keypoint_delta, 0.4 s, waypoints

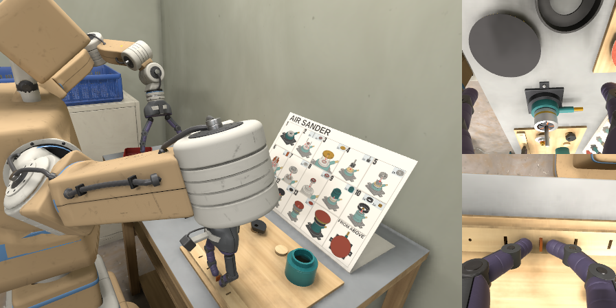R 1 491 459, 0 100 0, -56 -1 83, 14, tips 0 -15 146, 0 15 147. L -209 388 916, 19 94 -28, 83 0 55, 126, tips 0 75 146, 0 -74 147. Base. Camera 524, 2 41 91, 100 -5 0

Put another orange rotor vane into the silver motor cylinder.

R499500502503500497498500504i500500500 L500500500t500500500i500500500 B500500500
